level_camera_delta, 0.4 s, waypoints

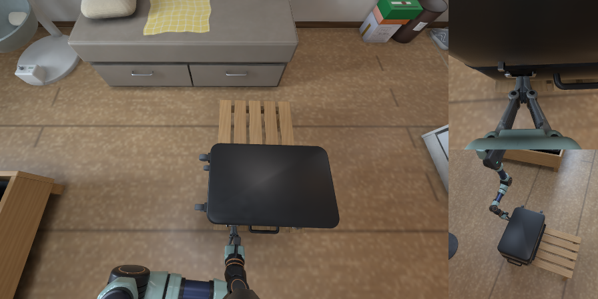R 40 817 -50, 2 71 71, 100 0 -3, 0. Base. Camera 1210, 0 93 36, 100 0 0

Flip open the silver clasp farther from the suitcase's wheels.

R527462467500500500500 B500500500
